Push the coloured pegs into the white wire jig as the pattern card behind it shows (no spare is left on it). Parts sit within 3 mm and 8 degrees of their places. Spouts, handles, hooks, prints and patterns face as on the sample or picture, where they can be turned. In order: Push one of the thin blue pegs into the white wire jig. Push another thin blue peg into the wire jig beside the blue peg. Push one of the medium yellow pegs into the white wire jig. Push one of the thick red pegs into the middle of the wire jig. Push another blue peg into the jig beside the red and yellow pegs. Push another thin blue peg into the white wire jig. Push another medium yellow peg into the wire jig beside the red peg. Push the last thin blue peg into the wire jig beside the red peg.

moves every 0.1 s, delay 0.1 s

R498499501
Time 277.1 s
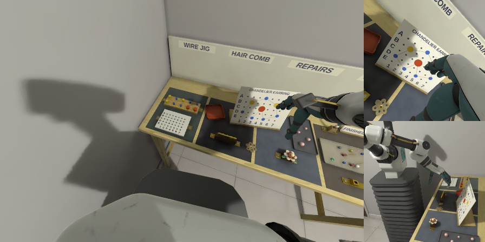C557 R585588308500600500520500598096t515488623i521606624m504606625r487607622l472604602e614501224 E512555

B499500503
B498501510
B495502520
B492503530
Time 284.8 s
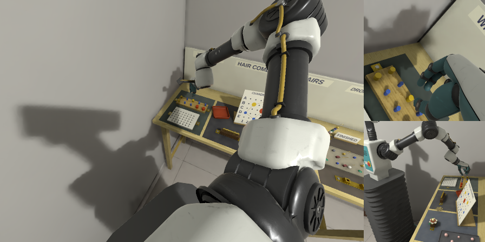C551 R520620403499599514492486599020t515529624i523564625m506564625r490540567l478539560e558517332 E460549

hold
hold
hold
hold
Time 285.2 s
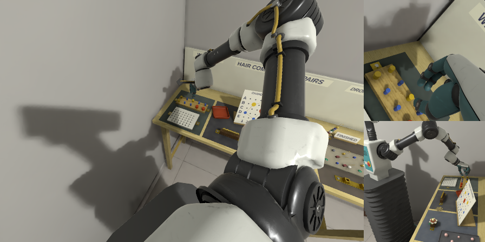C551 R520621404499599514492486599020t515529624i523564625m506564625r490540566l478539560e557517333 E460549

hold
R500497497
R500496496
hold
hold
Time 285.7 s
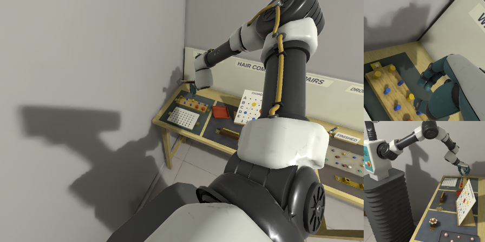C551 R520620403499599514492486599020t515529624i523564625m506564625r490540566l478539560e558517332 E460549

hold
hold
R502498500500501500500
R507496501501502500500
R514494502502503499500
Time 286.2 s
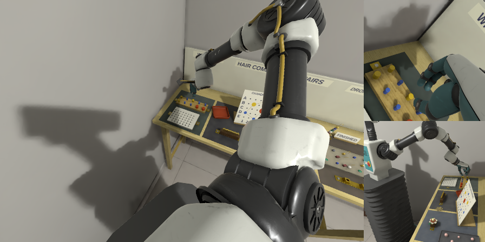C551 R521620403499599514493486599020t515529624i523564625m506564625r490540566l478539560e558517332 E460549

R519494502503504499500
R524494503503506499500
R528495502503507499500
R530497501503508499500
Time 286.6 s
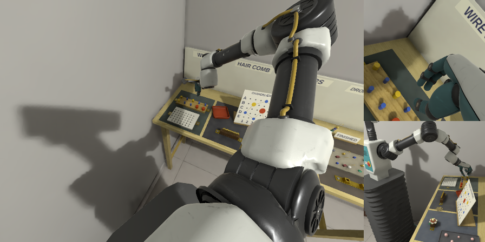C551 R529619405501598518499482598020t515529624i523564625m506564625r490540566l478539560e566519330 E460549

R529500499502508499500
R526503497501508500500
R522506495501508500500
R517509493500508500500e527539487
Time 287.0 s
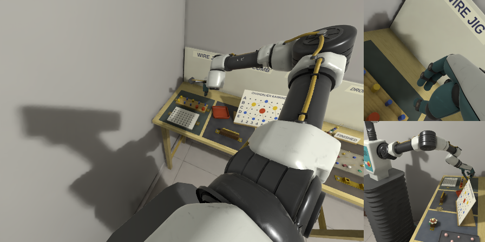C551 R540620405504598519510480598020t515529624i523564625m506564625r490540566l478539560e581530325 E460549

R511511492499507500500e521540489
R505513491498506501500e517542489
R500513491498505501500e514541489
R497511491498504501500e508538492
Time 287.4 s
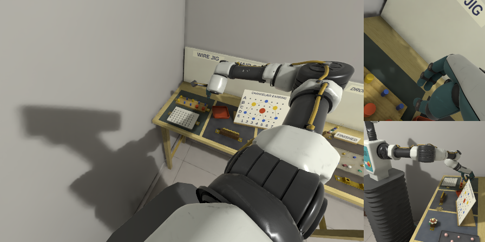C551 R544624403505598518518482597020t515529624i523564625m506564625r490540566l478539560e590545321 E460549

R495510492498503501500
R494508493498502501500
R494506495498501501500
R495502496
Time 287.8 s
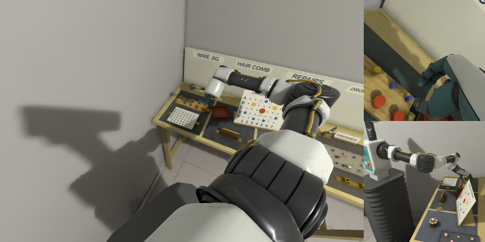C551 R542629400504599514523485596020t515529624i523564625m506564625r490540566l478539560e592559318 E460549

R497500498
hold
R500499499500501500500
hold
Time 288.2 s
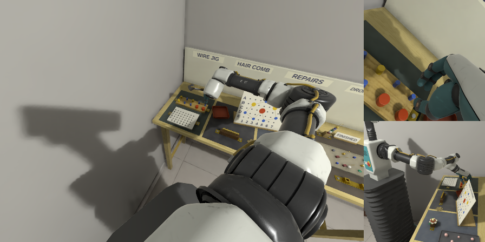C551 R542630399503599514523486596020t515529624i523564625m506564625r490540566l478539560e592562318 E460549

hold
R499501499t500502499
R499504499t501510498i500497500m500496499r500500499l500500499
R499508499t500504499i500499500m500498500r501500500
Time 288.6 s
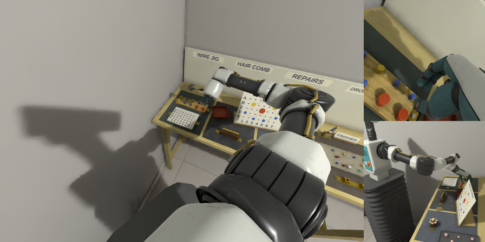C551 R542631399503599513524486596019t515530624i523564625m506564625r490540566l478539560e592563317 E460549

R499510499t501511497i499495499m500495498r500500498l501500498
R499511499t499496501i500501500m500501500r500500501l501500501
R499510499t500503499i500498499m500498499r499500500l501500500
R500507500t499493502i501502501m500502501r500500501l500500501
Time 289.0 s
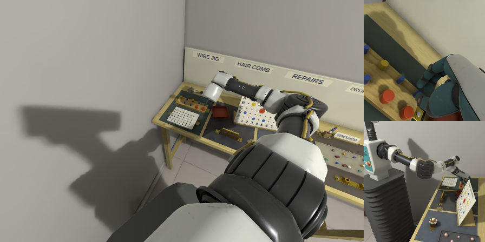C551 R542635399503599513524486596010t516536623i523561625m506561624r490540565l479539559e591568316 E460549

R500503499
R500500499
R499499499
hold
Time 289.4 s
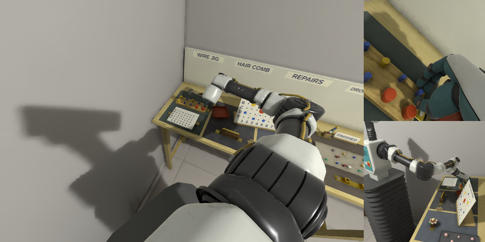C551 R542637399503599514524486596016t515532624i524563625m506562625r490540566l479539559e591571316 E460549

hold
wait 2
Rt500505500i500494500m500496501
hold
Rt500505500i500494500m500496500
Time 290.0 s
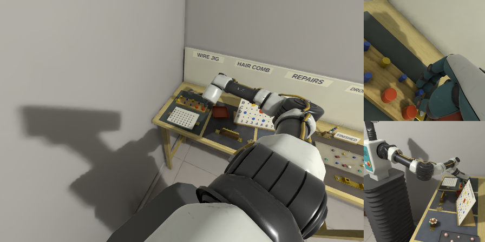C551 R542637399503599514524486596012t515533624i524560626m506561625r490540566l479539559e591571316 E460549

Rt500504500i500494500m500494500
Rt500504500i500494500
Rt500502500m500495500
Ri499497499m500499499
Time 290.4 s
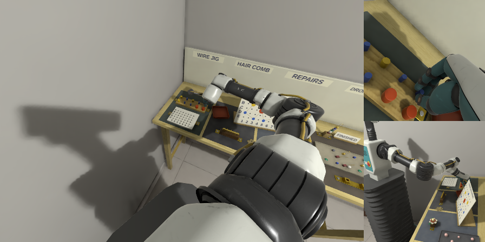C551 R542637399503599514524486596003t515537625i524555626m506555626r490540566l479539559e591571316 E460549

Rt501506498i499496498m500498498r500500499l500500499
R499498499t502509497m500498498r500500497l501500497
R499495499i499496498m500496498
R499491499i498495499m500496499r500500497
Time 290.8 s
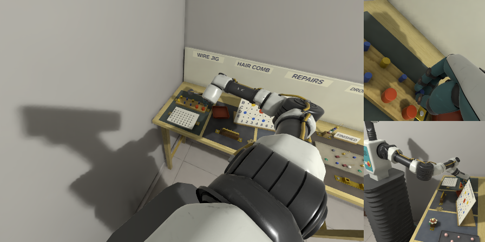C551 R542637399503599513524486596001t515538624i525554626m506554625r490540564l479539558e591571316 E460549

R499486498t501507498i498494498r500500497l500500498
R497482495500499500500l500500498
R490481486500497500500r500500497l500500498
R482483475500495500500
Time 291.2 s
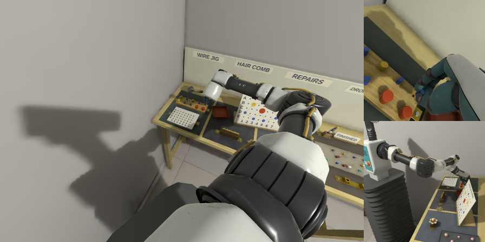C551 R541632398503599514523486596000t514538624i524553626m506553625r490540561l479539555e592566317 E460549

R474489463500493500500i499495499r500501498l500501498
R469494457500492500500
R467497454499491500500
R467499455499492500500t501506498m500498499r499501499l500501499
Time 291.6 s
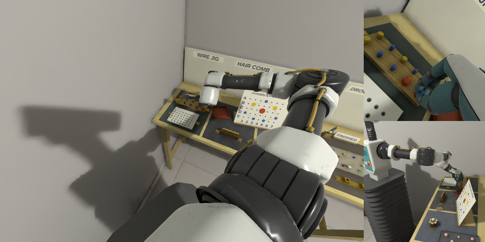C551 R531628384502599514514486598000t514538624i525553626m506553625r491541559l479540553e591550320 E460549

R468500456499492500500t501505499i498496498l500501500
R470503460500492500500r500501500
R479505471500494500500r500501501l500500501
R486508483500497500500r500500501
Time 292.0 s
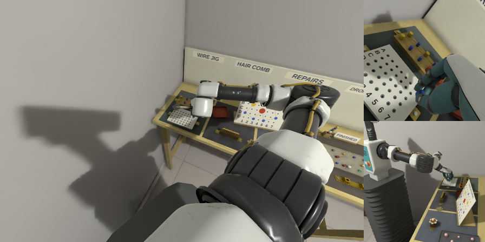C551 R519629368500599514503486599001t514538625i524553626m506553625r490542558l478541553e592559318 E460549

R493509493
R497509497
R500507499
R499505499
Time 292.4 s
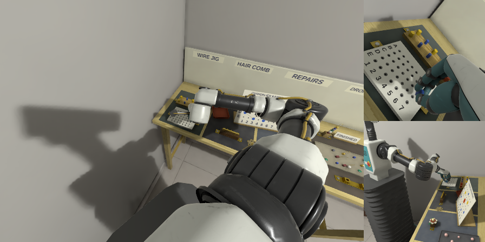C551 R517633365500599514501486599001t514538625i524553626m506553625r490541559l478541553e593570315 E460549

R499502500
hold
hold
hold
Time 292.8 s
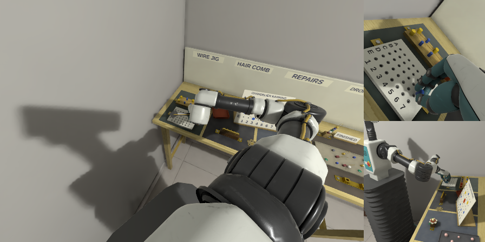C551 R517634365500599514501486599001t514538625i524553626m506553625r490541559l478541553e593572314 E460549

hold
hold
R498499500
hold
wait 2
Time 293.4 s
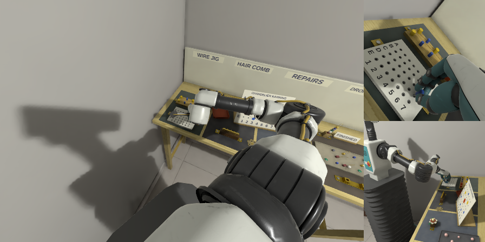C551 R517634365500599514501486599001t514538625i524553626m506553625r490541559l478541553e593573314 E460549

R499500500497500501500
R499501500495500501500
R499501501496500501500
R498501500
R499502499
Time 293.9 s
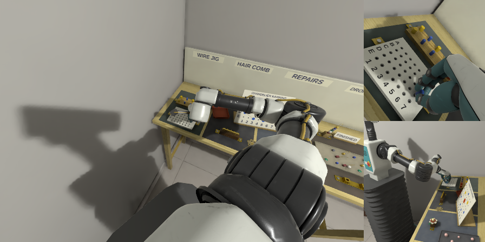C551 R517635365499600509502491600001t514538625i524553626m506553625r490541559l478541553e592572314 E460549

R499503499
hold
Rt501506498
Rt501507498
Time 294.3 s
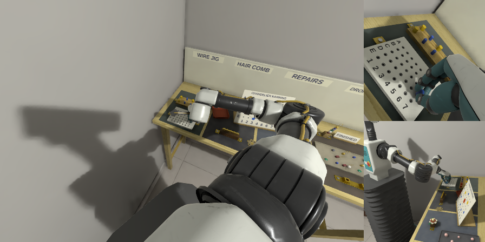C551 R517636365499600509501491600000t514538625i524553626m506553625r490541559l478541553e592573314 E460549

Rt501508497i499495498m500498499r500501499
Rl501500499
R499502499t501509497i499494498m500496498r500501498
R499504499t501510497l500501498
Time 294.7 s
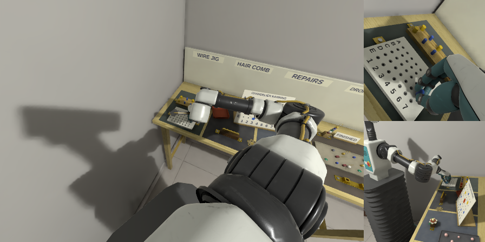C551 R517636365499600509501491600000t514538624i524553626m506553625r490542558l478541553e592573314 E460549

R499506499t502510497i498494498r500501498
R499507500
R499506500
R499505500
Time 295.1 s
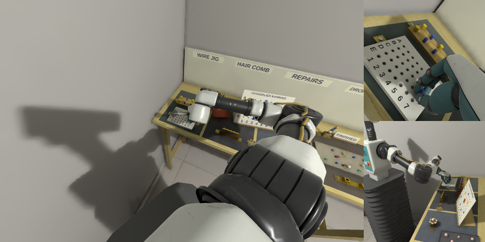C551 R517637365499600509502491600000t514539624i524553626m506553625r490543556l478542551e592576313 E460549

hold
R499504500499500500500
hold
hold
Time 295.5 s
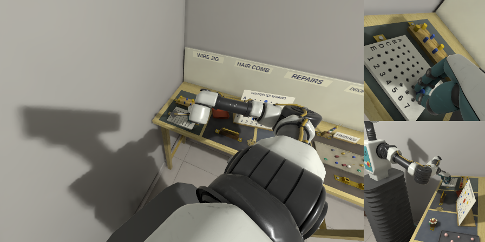C551 R517638366499600509501491600000t514539624i524553626m506553624r490543556l478542551e592576313 E460549

R499500499
R499498499
Rt501506498i499497498m500499499r500499502l501499501
Rt501499499i500503499m500504500r500496504l501498505
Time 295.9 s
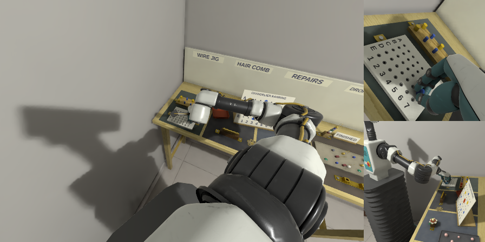C551 R517638365499600509501491600000t514539624i524553626m506553625r490543556l478542551e592575313 E460549

Rt501495500i501508500m500507500r500498508l500499505
Rt501495501m500507501r500499507l500499504
Rt500495501i500505500m500506501
R499498500t500498501i499501500m500502501r500500502l500500502
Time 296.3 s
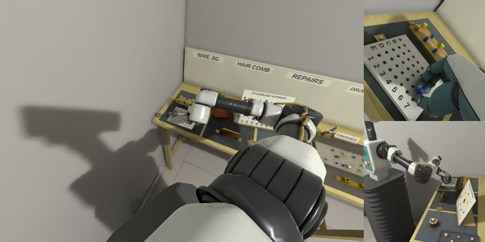C551 R517638365499600509501491600009t515535624i525560626m506559625r490540563l478540556e592575313 E460549

R499495499r500500501l500500502
R499492499m500499500r500500501
R499488500
R500485503l501500501
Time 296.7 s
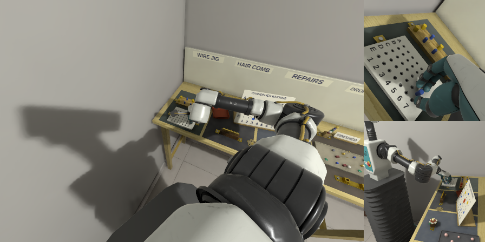C551 R517637365499600509501491600013t515533625i524561626m506561626r490540565l478540558e592573314 E460549

R505484515501499500500
R510486528501498500500t500498500i500502500m500502500l501499501
R515491540502497499500
R517495545502497499500
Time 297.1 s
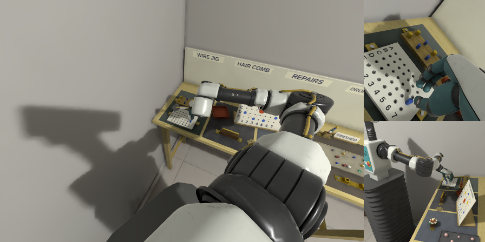C551 R518632369499600509501491600013t515533625i524561626m506561625r490540566l479540559e593563317 E460549

R519497548502497500500
R519498549502497500500
R519500548503497500500
R516503543503497499500
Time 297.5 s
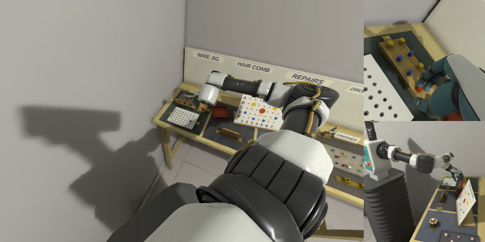C551 R526630390499599512496488599017t515531625i524563626m506563626r490540566l479539560e592561318 E460549

R512506531
R506509517501499500500
R502511506501499500500
R500510501
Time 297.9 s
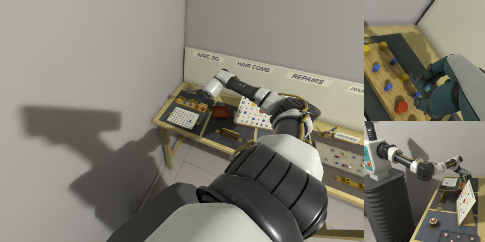C551 R532633403499599513493487599017t515531625i524563626m506563626r490540566l479539560e590573316 E460549

R499508499
R499505499
R499502499
hold
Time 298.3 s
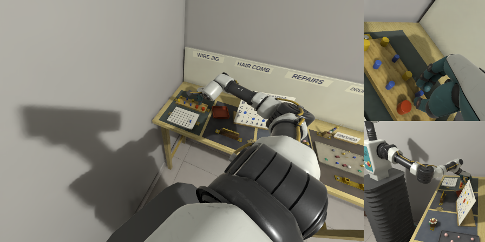C551 R532637404499599514492486599017t515531625i524563626m506563626r490540566l479539560e589577316 E460549

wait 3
R500499498
R500498498
hold
hold
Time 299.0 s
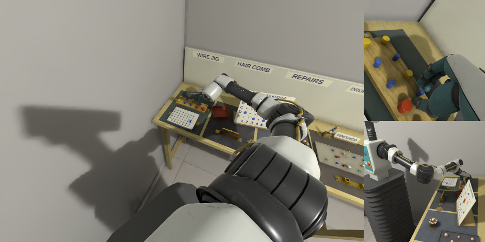C551 R532637404499599514492486599017t515531625i524563626m506563626r490540566l479539560e589577316 E460549

hold
Rt500508500i500494500m500494500
hold
Ri500494500m500494500
Rt500507499i500494499m500494499
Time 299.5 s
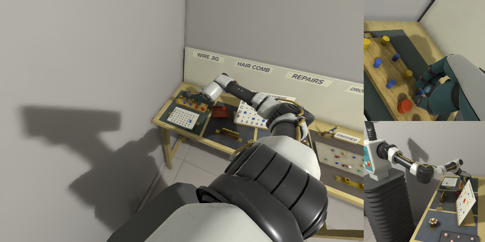C551 R532637404499599514492486599007t515536625i524559626m506558626r490540566l479539560e589577316 E460549

Rt500503499i500494499m500494499
Rt500505498i499498499m500498499
Rt501510497i499498499m500498498r500500498l500500498
Rt501512496r500500497l500500497
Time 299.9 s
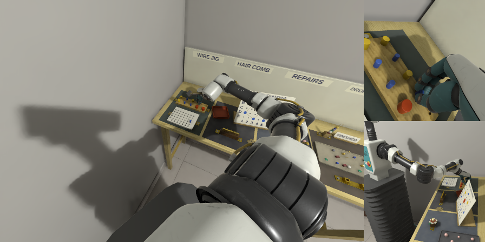C551 R532637404499599514492486599002t515538625i525554626m507555626r490540566l479539560e589577316 E460549

Rt501510497i499497499m499497498
R500495499m499496498r500500497l501500497
R499491499t501508498i499496499m499495498r500500497
R499486498t500506498m500496498l501501498
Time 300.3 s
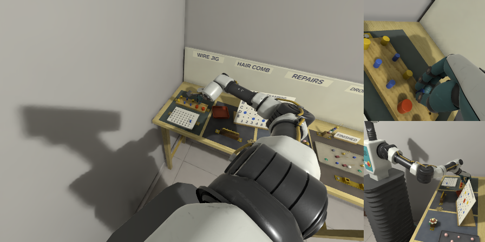C551 R532637404499599514492486599001t515540624i524556626m506556625r490540563l479539557e589576316 E460549

R497483496t500505499m500497499r500501498l500501498
R492481487500499500500t500506498i499497499
R485483476500497500500
R479489466500496500500i499498499r499501499
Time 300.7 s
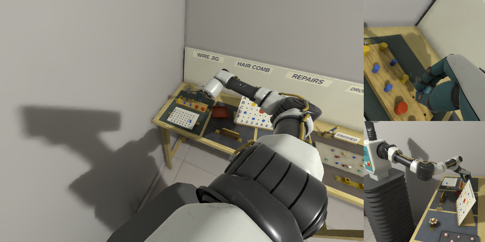C551 R531632403499599514492486599001t515540625i524555626m506556625r491541560l479540554e590570317 E460549

R475494461499495500500
R474497459499495500500
R474498459500495500500i499496499
R474499459500495500500t501507498l500501500
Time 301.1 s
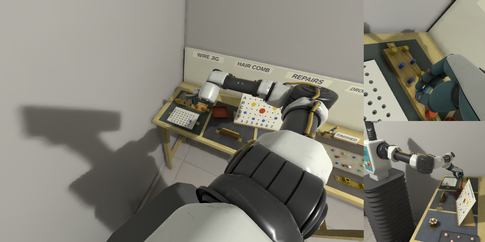C551 R522628388498599514486486598001t515540625i524556626m506556625r490541559l479540554e592560318 E460549

R473499459500495500500
R474500460499495500500
R476502464499495500500t500506498i499497499
R483505474
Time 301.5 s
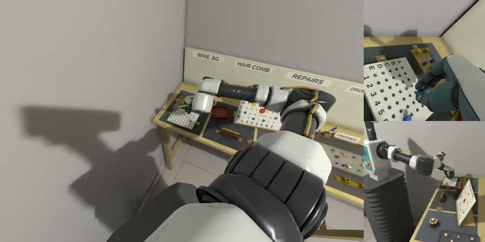C551 R512628372497599514479486597001t515540625i524556626m506556625r490542559l478541554e592564317 E460549

R489508484500498500500
R495509493
R498509497
R499507500
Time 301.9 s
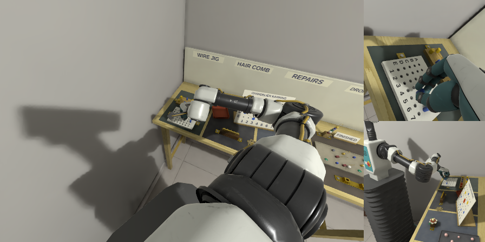C551 R507631364496599514476486596001t515540625i524556626m506556625r490542559l478541554e592574314 E460549

R499505500
hold
R499500499
hold
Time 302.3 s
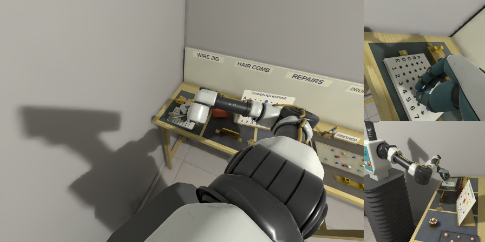C551 R507634364496599513476486596001t515540625i524556626m506556625r490542559l478541554e591577313 E460549

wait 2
R500499499
R500500498
R499501498
hold
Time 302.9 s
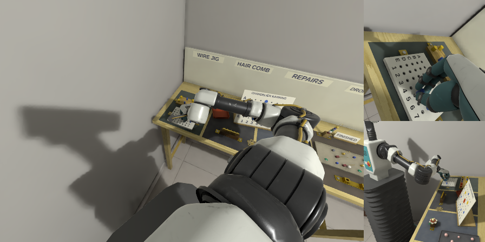C551 R507634364497599513476486596001t515540625i524556626m506556625r490542559l478541554e592577313 E460549

R499500499
R499501499
R499503499
R499503500
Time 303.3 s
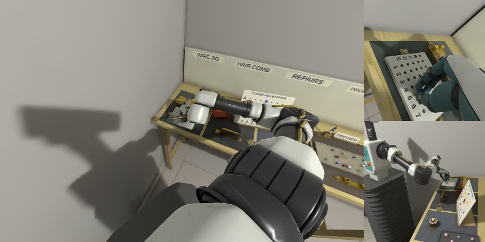C551 R507635364496599513476486596001t515540625i524556626m506556625r490542559l478541554e592578312 E460549

hold
Rm500496498
R499500499t501507498
Rt501508497i499496498r500500499l500500499
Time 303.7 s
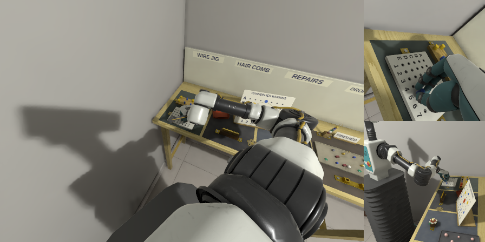C551 R507636364496599514476486596001t515540625i524556626m506556625r490542559l478541554e591579312 E460549

Rr500501499
R499501499t501509497m500496498r500501498
R499503500m500495498r500501498l500501499
R500505500
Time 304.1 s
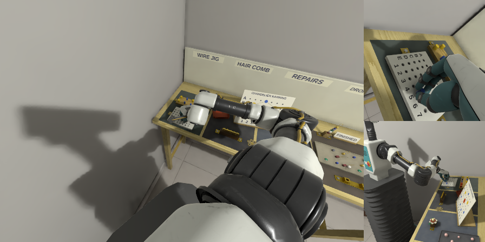C551 R507636364496599514476486596000t515541624i524556625m506556625r490542558l478541553e591579312 E460549

R500506500i499495499m500496499r500501498l500501499
R500505500t500509497
R499504500
hold
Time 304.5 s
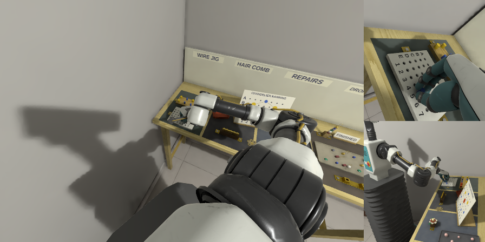C551 R507638364496599514476486596000t516541624i524556626m506556625r490543556l478542552e591581312 E460549

R499503500
hold
hold
R499500499
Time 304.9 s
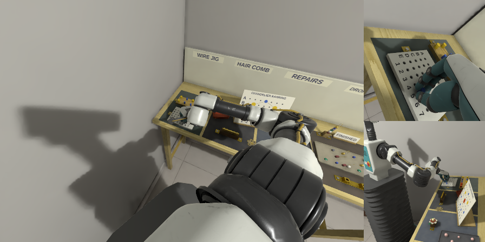C551 R507638364496599514476486596000t515541624i524556626m506556625r490543556l478542551e591581311 E460549

R499498499
R499498499t500504498i499497498m500498498r500499502l501499501
Rt500497500i499501499m500502499r500499503l501497503
Rt500493500i500504499m500504500r500498508l501497507
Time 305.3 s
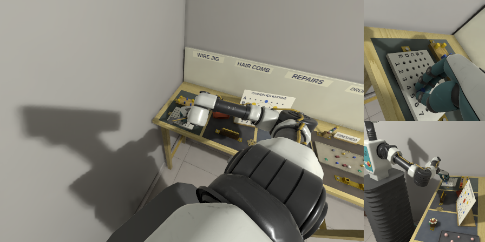C551 R507638364497599513476486596000t515541624i524556626m506556625r490543557l478542552e591580311 E460549

Rt500492501i500504500m500504501r500498507l500499504
Ri500503500l500500502
Rm501502500r500499503l500500502
R499496500
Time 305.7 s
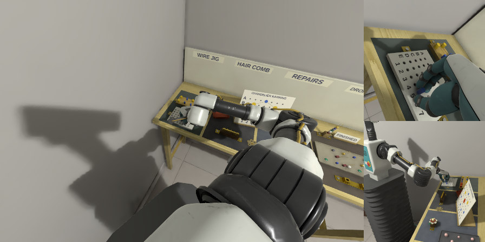C551 R507638364496599513476486596011t515534624i524560625m506560626r490540564l478539557e591580311 E460549

R499492500m500500499
R499487500m500499500l501500501
R500485502
R504485513500501500500
